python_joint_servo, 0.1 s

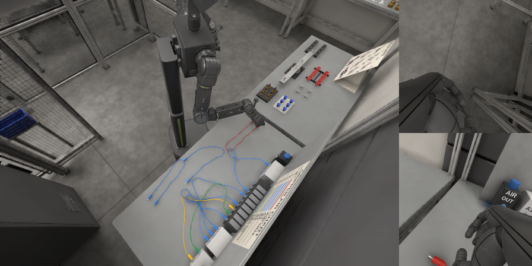R joints -17 13 14 118 -6 -68 67, 408 -383 102, 32 16 -93, 43 -90 0, 10, tips 14 24 90, 14 56 91, 5 36 63, -8 34 56, -18 33 50. L joints 56 86 -100 100 129 -32 62, 374 344 135, 9 -93 -36, -29 -37 88, 9, tips 14 -24 90, 15 -55 91, 6 -36 62, -8 -34 55, -18 -33 50. Torso joints 933. Base. Camera -190 -877 1160, 15 44 -89, 96 -28 2
right.servo_j([-0.295, 0.228, 0.252, 2.061, -0.102, -1.193, 1.170])
right.gripper.move(0.010)
right.move_thumb(0.014, 0.024, 0.090)
right.move_index(0.014, 0.056, 0.091)
right.move_middle(0.005, 0.036, 0.063)
right.move_ring(-0.008, 0.034, 0.056)
right.move_little(-0.018, 0.033, 0.050)
left.servo_j([0.976, 1.504, -1.738, 1.749, 2.248, -0.559, 1.077])
left.gripper.move(0.009)
left.move_thumb(0.014, -0.024, 0.090)
left.move_index(0.015, -0.055, 0.091)
left.move_middle(0.006, -0.036, 0.062)
left.move_ring(-0.008, -0.034, 0.055)
left.move_little(-0.018, -0.033, 0.050)
torso.move(0.933)
base.move(0.000, 0.000, 0.000)

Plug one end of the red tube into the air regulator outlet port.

right.servo_j([-0.304, 0.219, 0.248, 2.027, -0.113, -1.149, 1.178])
right.move_thumb(0.014, 0.023, 0.090)
left.servo_j([0.976, 1.505, -1.738, 1.752, 2.243, -0.558, 1.081])
left.gripper.move(0.010)
left.move_ring(-0.009, -0.034, 0.056)
